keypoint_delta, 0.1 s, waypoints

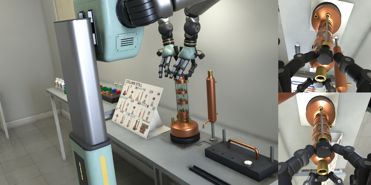R 202 310 1415, -16 98 13, -77 -4 -63, 29, tips 0 -26 145, 23 89 140, 0 20 146, -23 83 143. L 153 310 1496, 10 98 -19, 79 4 61, 29, tips 0 24 145, 23 -79 144, 0 -22 146, -23 -80 144. Base. Camera 674, -3 26 97, 99 11 0

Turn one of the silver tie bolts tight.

R506499513469501487511501467t500501500i500501501m500499501r500500500 L492499491497500528538500507t500500500i500499500m500501500r500501501 B499500500
